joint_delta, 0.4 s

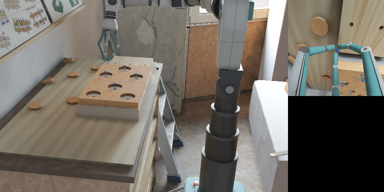R joints 75 61 -78 76 -80 78 37, 593 -319 82, 6 32 -94, -91 41 8, 11, tips 0 -10 199, 11 5 199, -13 6 199. Torso joints 383. Base. Camera 170 1370 690, 12 -90 -43, -99 -14 1

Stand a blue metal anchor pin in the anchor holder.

R498530485528597640788496t500500500i497500499m503499499 B500500500
